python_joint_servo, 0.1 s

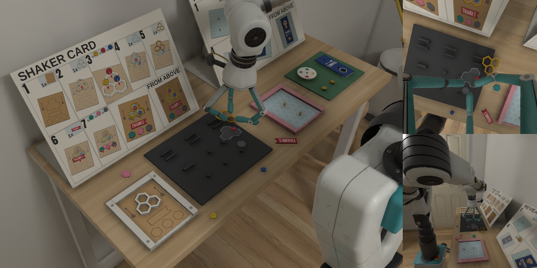R joints 127 40 -124 114 -77 65 -16, 475 -105 55, 10 4 -99, -15 -99 -6, 24, tips 0 -19 168, 16 9 167, -16 9 167. Torso joints 270. Camera -87 468 808, 54 -46 -71, -65 -76 0
arm.servo_j([2.223, 0.703, -2.162, 1.991, -1.347, 1.142, -0.273])
arm.gripper.move(0.024)
arm.move_thumb(0.000, -0.019, 0.168)
arm.move_index(0.016, 0.009, 0.167)
arm.move_middle(-0.016, 0.009, 0.167)
torso.move(0.270)

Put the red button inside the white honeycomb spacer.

arm.servo_j([2.151, 0.677, -2.162, 1.834, -1.189, 1.271, -0.462])
arm.gripper.move(0.025)
arm.move_thumb(0.000, -0.020, 0.169)
